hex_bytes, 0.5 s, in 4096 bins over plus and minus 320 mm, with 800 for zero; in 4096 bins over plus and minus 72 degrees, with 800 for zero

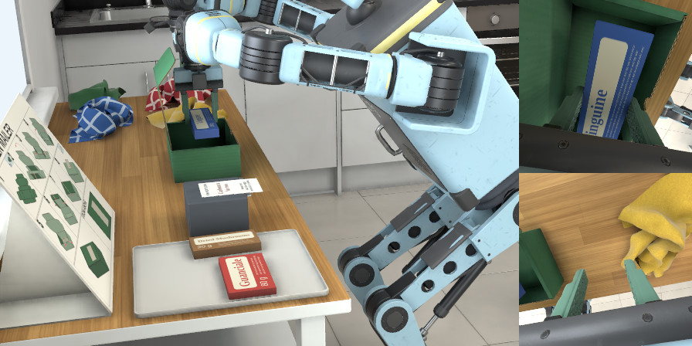R -216 409 1997, -1 100 -1, -16 1 99, 50. L -160 460 1747, 0 100 0, 99 0 17, 55. Base. Camera 570, -1 33 95, 100 5 0

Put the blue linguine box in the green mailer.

8008008008008008008C584C7FAA037FC7FE803984800800800
